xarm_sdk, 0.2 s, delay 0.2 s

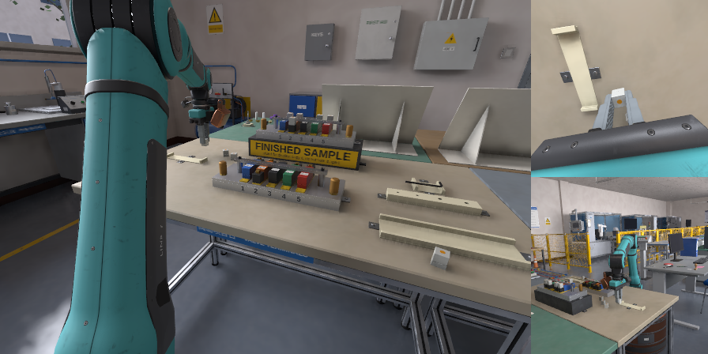R 802 393 864, 0 0 -100, 99 10 0, 21. Base. Camera 24 -192 1107, 85 35 -39, 38 -92 1
arm.set_servo_cartesian([802.3, 393.4, 863.6, 180.0, -0.1, 96.0])
arm.set_gripper_position(160)
base.move(0.0, 0.0, 0.0)

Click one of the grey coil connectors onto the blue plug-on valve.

arm.set_servo_cartesian([773.9, 328.7, 924.3, 180.1, 0.0, 115.9])
arm.set_gripper_position(0)
base.move(0.0, 0.1, 0.0)
